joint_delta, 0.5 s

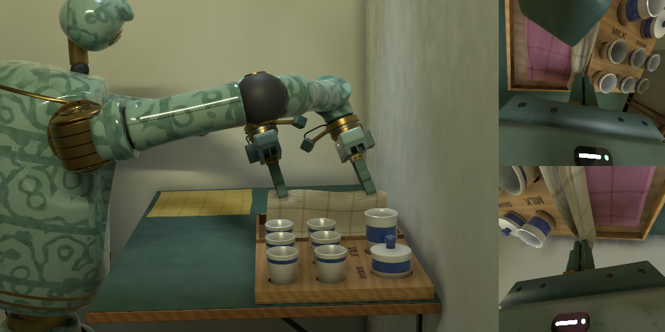R joints 118 20 -107 69 -138 113 26, 675 -219 112, 21 -41 -89, 30 89 -35, 2. L joints 97 -4 -74 84 102 -97 98, 504 -167 112, 15 -40 -90, -31 -89 34, 2. Torso joints 193. Base. Camera 27 -1489 467, 29 93 -21, 95 -30 -4

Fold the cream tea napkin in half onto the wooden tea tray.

R480438481436494505493498 L460549512535480532468498 B500500500
